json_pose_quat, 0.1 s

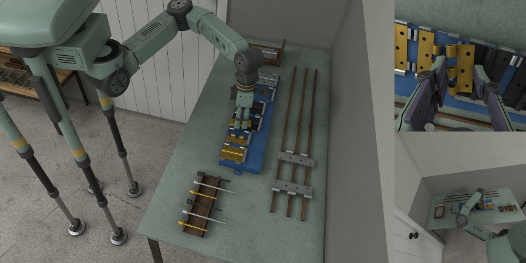R 688 14 78, 1 -6 -100, -9 99 -6, 35. Base. Camera 655 -766 869, -11 66 -75, 99 16 0
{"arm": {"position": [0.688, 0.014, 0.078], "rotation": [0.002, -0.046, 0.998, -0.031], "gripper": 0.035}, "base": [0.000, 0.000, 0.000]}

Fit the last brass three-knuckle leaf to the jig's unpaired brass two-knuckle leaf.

{"arm": {"position": [0.684, -0.015, 0.068], "rotation": [-0.001, 0.063, 0.997, -0.035], "gripper": 0.026}}
